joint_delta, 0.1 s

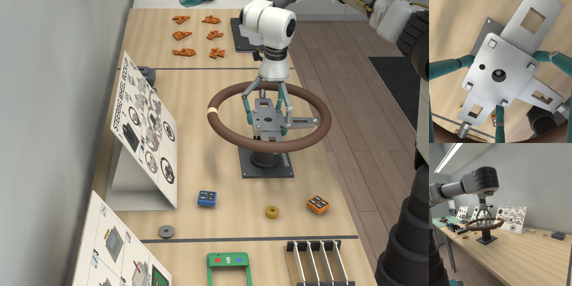R joints 108 66 -106 119 -85 87 54, 400 -246 146, -1 -1 -100, -100 3 1, 106, tips 0 -52 199, 55 32 200, -55 31 200. Torso joints 379. Base. Camera 674 1003 957, -8 -81 -58, -100 8 2

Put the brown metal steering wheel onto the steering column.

R489494492504489482510485t500536493i444471488m556471488 T501 B500500500
